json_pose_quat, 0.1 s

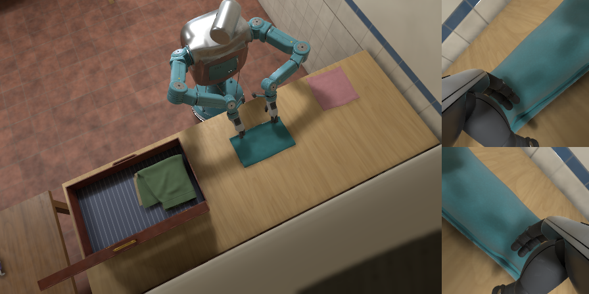R 577 -102 59, -11 0 -99, 99 0 -11, 59, tips 15 10 124, 21 84 125, 4 84 125. L 578 102 58, -11 0 -99, -99 0 11, 59, tips 15 -10 125, 21 -84 126, 4 -84 125. Base. Camera 1153 -423 1602, -32 11 -94, 43 90 -4
{"right": {"position": [0.577, -0.102, 0.059], "rotation": [0.039, -0.706, -0.706, 0.039], "gripper": 0.059, "thumb": [0.015, 0.010, 0.124], "index": [0.021, 0.084, 0.125], "middle": [0.004, 0.084, 0.125]}, "left": {"position": [0.578, 0.102, 0.058], "rotation": [0.040, 0.706, -0.706, -0.037], "gripper": 0.059, "thumb": [0.015, -0.010, 0.125], "index": [0.021, -0.084, 0.126], "middle": [0.004, -0.084, 0.125]}, "base": [0.000, 0.000, 0.000]}

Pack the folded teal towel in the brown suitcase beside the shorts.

{"right": {"position": [0.587, -0.102, 0.058], "rotation": [0.009, -0.707, -0.707, 0.011], "gripper": 0.060, "thumb": [0.015, 0.009, 0.124]}, "left": {"position": [0.588, 0.102, 0.056], "rotation": [0.013, 0.707, -0.707, -0.011], "gripper": 0.060, "thumb": [0.015, -0.009, 0.125]}}
